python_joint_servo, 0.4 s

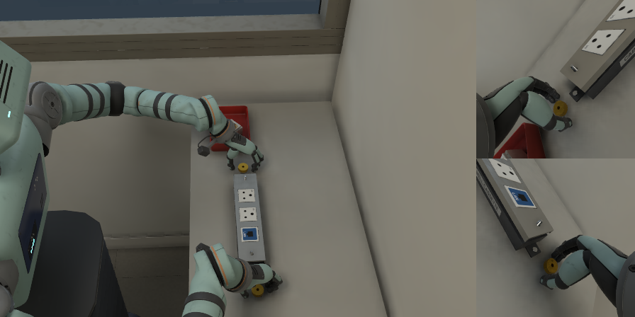R joints 78 47 -77 107 62 -76 92, 532 -62 14, 0 0 -100, 95 30 0, 40, tips 12 13 104, 17 65 105, 4 65 105. L joints 30 52 -17 110 66 -88 56, 531 292 14, -1 0 -100, -100 10 1, 43, tips 13 -11 105, 18 -66 105, 3 -67 105. Torso joints 204. Base. Camera 445 -576 1011, 6 67 -74, 100 -8 1
right.servo_j([1.353, 0.817, -1.343, 1.863, 1.080, -1.320, 1.599])
right.gripper.move(0.040)
right.move_thumb(0.012, 0.013, 0.104)
right.move_index(0.017, 0.065, 0.105)
right.move_middle(0.004, 0.065, 0.105)
left.servo_j([0.524, 0.914, -0.293, 1.921, 1.151, -1.537, 0.982])
left.gripper.move(0.043)
left.move_thumb(0.013, -0.011, 0.105)
left.move_index(0.018, -0.066, 0.105)
left.move_middle(0.003, -0.067, 0.105)
torso.move(0.204)
base.move(0.000, 0.000, 0.000)

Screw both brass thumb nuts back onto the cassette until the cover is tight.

right.gripper.move(0.023)
right.move_thumb(0.013, 0.023, 0.104)
right.move_index(0.017, 0.055, 0.105)
right.move_middle(0.004, 0.055, 0.105)
left.gripper.move(0.024)
left.move_thumb(0.013, -0.023, 0.104)
left.move_index(0.018, -0.054, 0.105)
left.move_middle(0.003, -0.055, 0.105)
